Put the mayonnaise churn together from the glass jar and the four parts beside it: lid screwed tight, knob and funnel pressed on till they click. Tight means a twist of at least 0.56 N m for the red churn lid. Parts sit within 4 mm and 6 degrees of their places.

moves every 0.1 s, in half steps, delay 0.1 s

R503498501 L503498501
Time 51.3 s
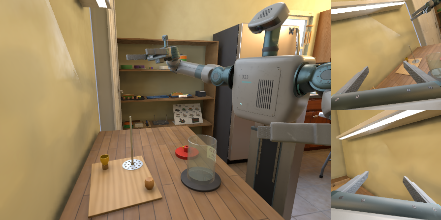C513 R466485460435507424425513565128e520495595 L541527320407507535536533588128e643588332

R503494501 L503494501
R503484501e500482500 L503484501e498486501
R504468503e500468500 L503468501e498470501
R504450503e500452500 L503450501e497452499
R504438503e502438499 L503438501e497442495
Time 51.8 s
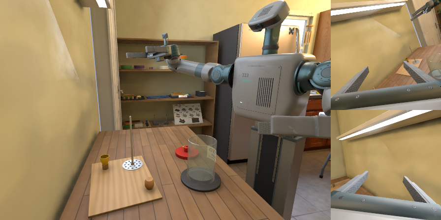C513 R466482460435507424425513565128e520493595 L541523320407507535536533588128e642586332

R503436501e501436497 L503436501e497440495
R503438501e501436497 L502438499e497442495
R503444501e499442498 L503444501e497446499
R503446501e500444500 L503446501e498448501
R503444501e500444500 L503446501e498448501
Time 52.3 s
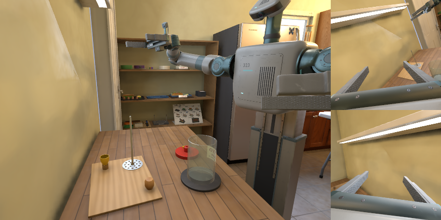C513 R466469460435507424425513565128e520480595 L541510320407507535536533588128e642574331

R504446503e500446500 L503448501e498448501
R504446503e500448500 L503448501e498448501
R504446503e500446500 L503446501e498448501
R503448501e499446498 L503448501e498448501
R503454501e497452499 L503454501e500452504
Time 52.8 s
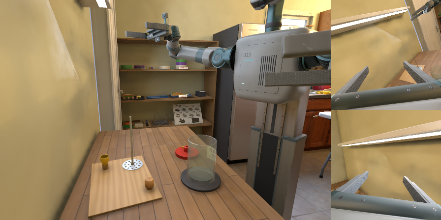C513 R466457460435507424425513565128e520469595 L541499320407507535536533588128e642563331

R503468501e496466500 L503468501e502464508
hold
hold
hold
hold
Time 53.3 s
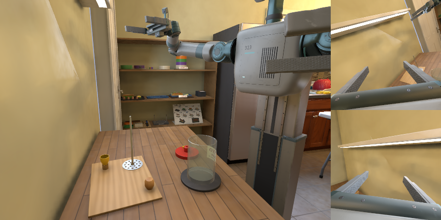C513 R466453460435507424425513565128e520463595 L541494321407507535536533588128e643556333

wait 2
R502498504
R495502509499502498500
R487508515498506496500
R476514523499510494500
R466522532499512494500
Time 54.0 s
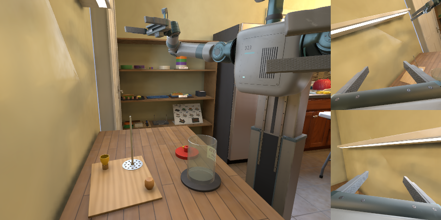C513 R465453461434507425426514566128e520464595 L541494320407507535536533588128e643556332

R458532538499516489500e496540506
R454544542498518487500e495550504
R448556545498520483500
R448568543499520480500e491564495 Le496502500
R449580538500518478500e486574489
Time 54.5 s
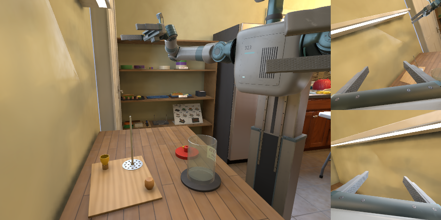C513 R457460468428512432434519573128e519474595 L541494321407507535536533588128e643556332

R452594530503518474500e475584481
R454614520506516471500e470588470
R464614504508512471500e466582461
R476618487512508470500e459584451
R489622468514502469500
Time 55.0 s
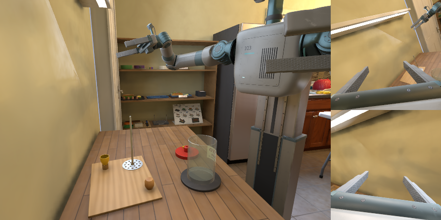C513 R445482474423528442449529581128e514491591 L541494321407507535536533588128e642556332

R500622449516498470500
R510622433518494469500e440572418
R521616419521490470500e436564404
R533612408524486471500e435552398
R543604401527482474500e434544392
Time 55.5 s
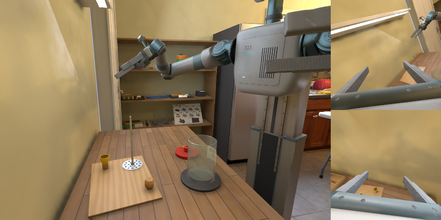C513 R444508463433551446455529584128e503507576 L541494321407507535536533588128e642556333

R551598400529480477500e437532388
R557586401531478481500e441522387
R560576409532478483500e445508391
R561566419531478485500e452500397
R555556431531478490500e458494405
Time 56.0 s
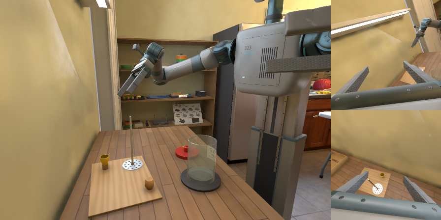C513 R454530441451572452447519582128e490514552 L541494320407507535536533588128e642556332

R552544442528480493500e464490413
R545536451525482497500e471488421
R539526461522486496500e476488432
R531520472519488498500e482488444
R522514481515490499500e486490458
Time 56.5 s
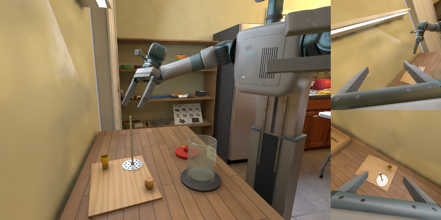C513 R464539429460583461437506577128e483511534 L541494320407507535536533588128e642556333

R516508488e491492473
R509504496504496500500
hold
hold
hold
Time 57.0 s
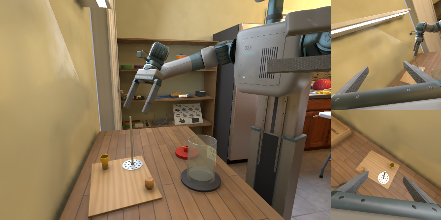C513 R468542425463586466433500574128e481510528 L541494320407507535536533588128e643556333

hold
hold
R504498503
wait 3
R491522491500500500460 L498516519499506498500
R481548478500500500460 L491538537500514496500
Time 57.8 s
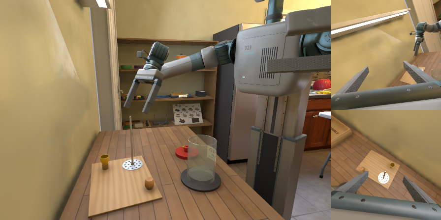C513 R468542426463587466432500574128e481510529 L541494320407507535536533588128e643556333

R473570467500500500460 L483570566500528491500
R470574466501500502462 L477594585498540487500
R476562474 L477610600498550483500
R482544482 L478616606497558479500e460504508
R489526492 L483616608496564478500e444496503
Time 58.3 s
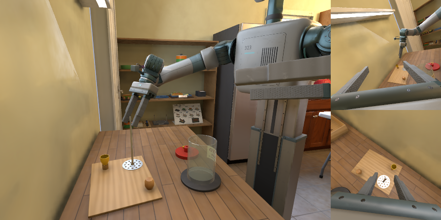C513 R462556419463587467432499574060e482516524 L536512336420514558559529575128e641559336

R494516496500500500460 L485616607496568478500e428492502
R497506499500500500460 L487618606497570475500e427482495
R499500498500500500470 L488618604497570475500e437462475
L489618601495568476500e437450466
L493618595495564476500e431442462
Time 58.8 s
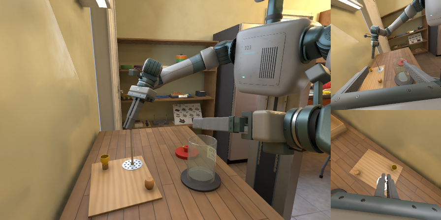C513 R461559418463587467432499574008e483518523 L532538359462526589592517534128e628557336

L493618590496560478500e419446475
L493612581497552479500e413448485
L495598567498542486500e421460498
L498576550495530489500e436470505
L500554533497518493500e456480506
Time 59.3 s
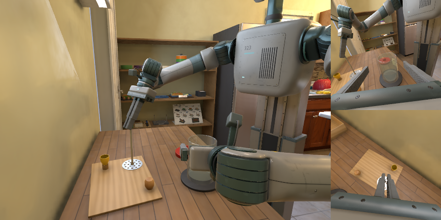C513 R461559418463587467432500574007e483518523 L530562376505530595600503494128e612546331

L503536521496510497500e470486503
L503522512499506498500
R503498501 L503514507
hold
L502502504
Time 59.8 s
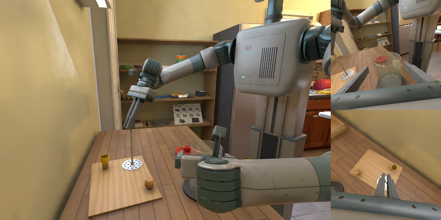C513 R461559418463587467432499574007e483518523 L530569380513530594599500487128e606544332

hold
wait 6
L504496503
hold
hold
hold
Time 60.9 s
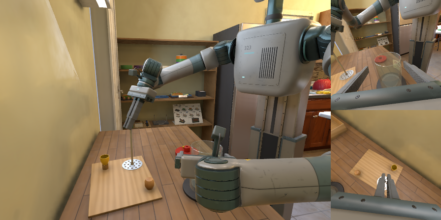C513 R461559418463587467432500574007e483518524 L530569380512531594599500487128e606544332

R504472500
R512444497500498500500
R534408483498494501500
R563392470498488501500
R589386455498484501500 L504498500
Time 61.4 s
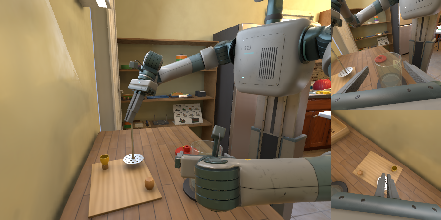C513 R464550416464587466431500572007e481514522 L530569380513531594599500487128e606544332

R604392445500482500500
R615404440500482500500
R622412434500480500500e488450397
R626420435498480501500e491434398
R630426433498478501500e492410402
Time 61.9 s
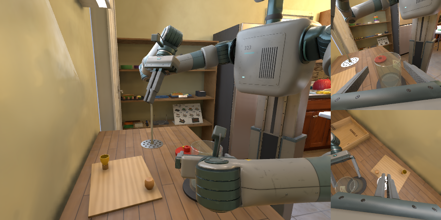C513 R487528404469587461422500563007e478504505 L530569380513531594599500487128e606544332

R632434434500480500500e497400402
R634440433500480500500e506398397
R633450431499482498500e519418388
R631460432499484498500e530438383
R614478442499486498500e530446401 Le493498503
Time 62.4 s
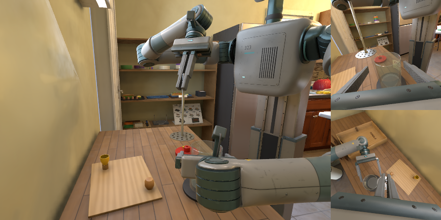C513 R515516390474587457414500551007e478484481 L530569380513531594599500487128e606544332

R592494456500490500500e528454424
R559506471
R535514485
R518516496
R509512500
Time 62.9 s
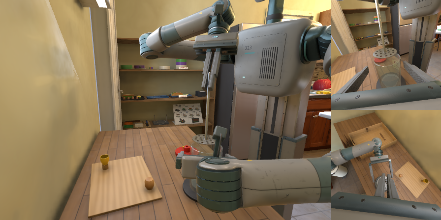C513 R531515381477587456411500546007e484475465 L531569380513531594599500487128e606544332

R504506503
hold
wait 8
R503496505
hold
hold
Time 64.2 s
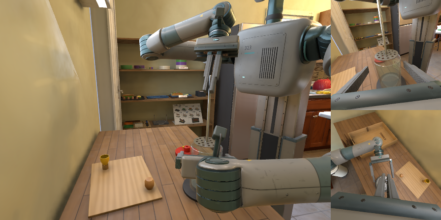C513 R532518381477587456411500546007e484477464 L530569380512531594599500487128e606544332

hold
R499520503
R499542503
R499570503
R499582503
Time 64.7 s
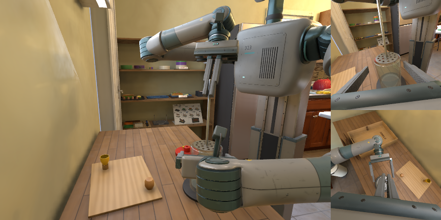C513 R531521381477587456411500546007e484479465 L530569380512531594599500487128e606544332

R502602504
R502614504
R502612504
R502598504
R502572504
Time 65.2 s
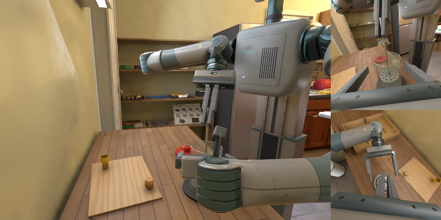C513 R531543381477586455411500546007e484494467 L530569380512531594599500487128e606544332

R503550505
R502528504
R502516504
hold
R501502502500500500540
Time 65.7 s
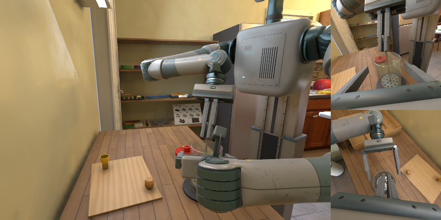C513 R531554381477587456411500546007e485501468 L530569380512531594599500487128e606544332

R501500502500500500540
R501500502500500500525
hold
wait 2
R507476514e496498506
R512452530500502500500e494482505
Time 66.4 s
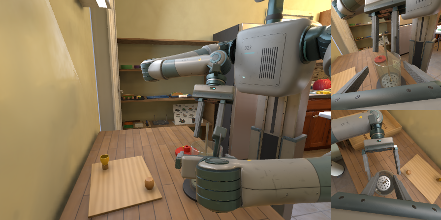C513 R531555381477587456411500546050e485502468 L530569380512531594599500487128e606544332

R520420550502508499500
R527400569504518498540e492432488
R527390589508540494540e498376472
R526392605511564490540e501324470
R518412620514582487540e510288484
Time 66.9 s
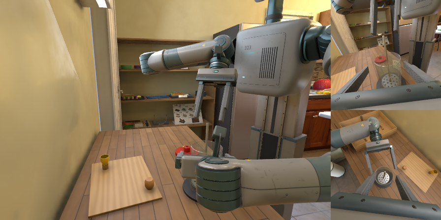C513 R535539391475588459416501554087e484491467 L530569380513531594599500487128e606544332

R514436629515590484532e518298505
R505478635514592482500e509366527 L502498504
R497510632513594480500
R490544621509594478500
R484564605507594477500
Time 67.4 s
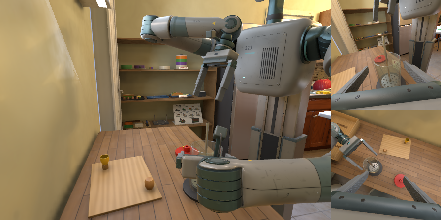C513 R537528417467594486465501594128e486457467 L531569380512531594599500487128e606544332

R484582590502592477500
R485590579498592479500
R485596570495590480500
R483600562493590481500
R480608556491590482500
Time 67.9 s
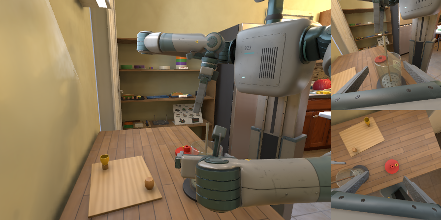C513 R533545436482598505533501594128e478472483 L530569380512531594599500487128e606544332

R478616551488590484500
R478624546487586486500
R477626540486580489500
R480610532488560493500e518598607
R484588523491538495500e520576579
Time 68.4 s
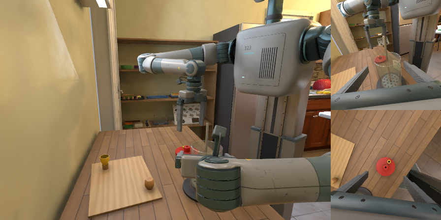C513 R528571447498600504584500554128e476495509 L530569380512531594599500487128e606544332

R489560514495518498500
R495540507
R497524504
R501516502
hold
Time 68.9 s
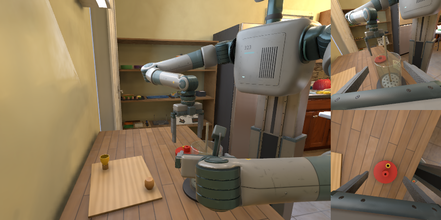C513 R525585450501600500592499538128e479506520 L530569380512531594599500487128e606544332

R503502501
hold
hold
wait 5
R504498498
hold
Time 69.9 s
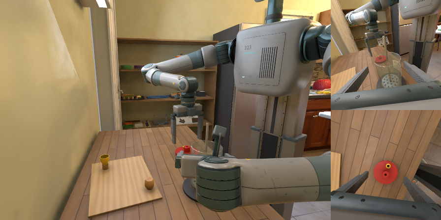C513 R525586450501600500592500539128e479507520 L530569380512531594599500487128e606544332

hold
hold
hold
R500524500 L505524496
R500550500501500502500 L507550492
R502568499 L513578498
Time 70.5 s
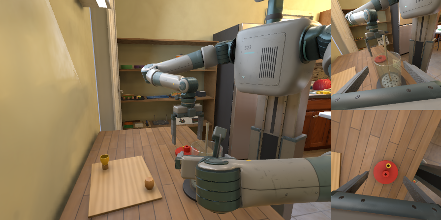C513 R526588450501600500592499539128e479507520 L530571380512531594599500487128e606544332

R502566499 L515588513
R502552499 L517580532
R501538502 L515562544
R501524502 L512538543
R501514502 L508522536
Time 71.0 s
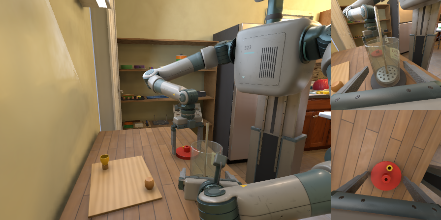C513 R525600449500600500592500539128e482515519 L533587384513530594599500487128e607550337

L505512524
R502502499 L503506516
hold
hold
hold
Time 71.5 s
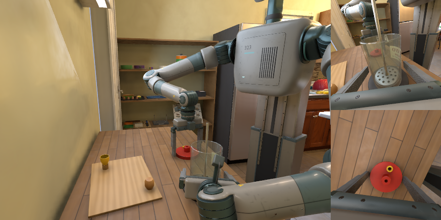C513 R525602449500600500592500539128e482516519 L534590389513531594599500487128e608552339

R503498501498500501465 L503498501498500501460
L503498501498500501460
L503498501500500500470
hold
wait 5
R502472499500492500500
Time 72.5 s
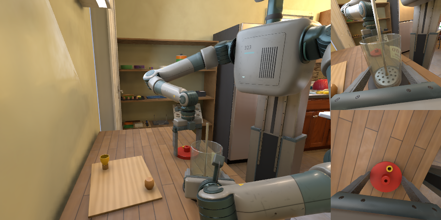C513 R525602449500600500592500539111e482516520 L534590389512531594599500487102e608552339

R501444497500478500500
R503410488500452500500e475432472
R505394478502430499500e471416458
R506390466502414499500e471406445
R507396459500408500500e478410442
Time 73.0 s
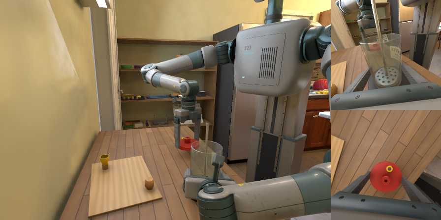C513 R526587447500600500577500564111e479507516 L534590389512531594599500487102e608552339

R507406454500406500500
R510414451500406500500
R508422447500406500500
R509426445500406500500
R509430445500406500500
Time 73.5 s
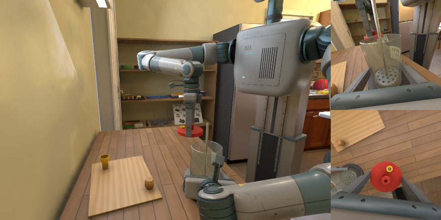C513 R527568436500600500517500599111e475489503 L534590389513531594599500487102e608552339

R508432443500406500500
R507436441500406500500
R508438438500406500500
R510440438500406500500
R511442435500406500500e512454443
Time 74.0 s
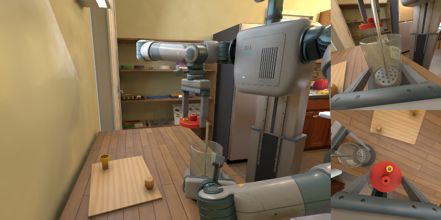C513 R528554423500600500449500586111e476477490 L534590389513531594599500487102e608552339

R510444433500406500500
R509444427499406498500
R511444421499404498500
R512446414499404498500
R514448404498406501500
